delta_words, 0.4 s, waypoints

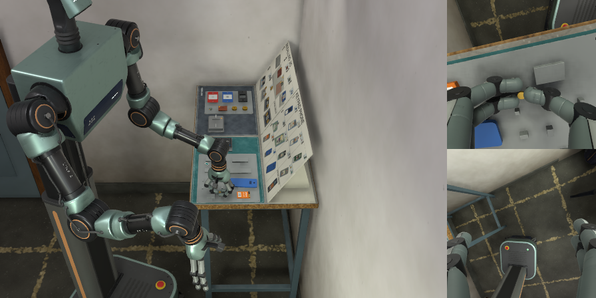R -48 1156 829, 27 96 13, -30 21 -93, 126, tips 0 -75 146, 12 74 147, -12 74 147. L -27 1446 1373, 0 100 0, -97 0 25, 2, tips 0 11 130, 12 -7 131, -12 -10 131. Base. Camera 2269, 0 66 75, 100 1 0

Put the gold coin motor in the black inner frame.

R right 0 tipaway 0i500500500m500500500 L left 1 up 9 away 1 close 2t500499499i500501500m500502499 B500500500
